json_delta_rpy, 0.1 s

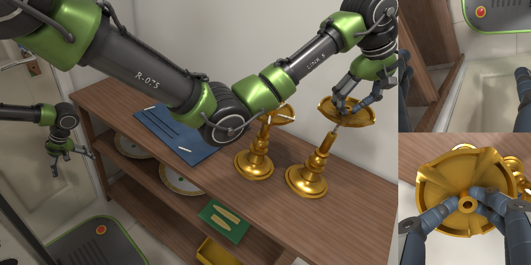R 666 -478 1123, 0 0 -100, -71 71 0, 13, tips 0 -15 144, 12 13 146, -12 17 147. L 159 205 677, 17 -3 -99, -97 17 -17, 126, tips 0 75 145, 12 -74 147, -12 -74 147. Base. Camera 31 -569 1466, 55 51 -67, 72 -69 7

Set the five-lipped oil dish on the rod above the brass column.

{"right": {"position": {"x": 0.2, "y": 0.0, "z": -3.6}, "grip": 0.00}}
